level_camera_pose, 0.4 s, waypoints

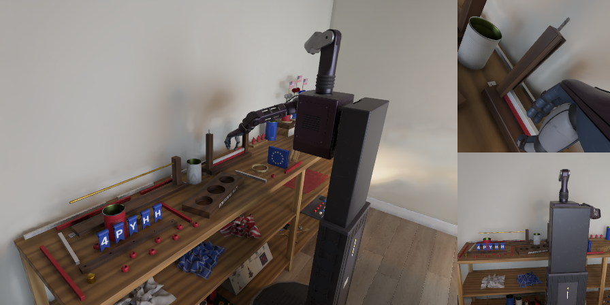R 33 561 1485, -6 100 1, -96 -6 27, 25, tips 12 21 104, 17 58 105, 4 58 106, -11 58 102, -23 60 92. Base. Camera 701, 1 37 93, 100 -3 0
R508640621494600501404494527025t500500500i500500500m500500500r500500500l500500500 B500500500

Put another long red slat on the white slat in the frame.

R511632608498600499401498511025t500499500r500501500l500499500
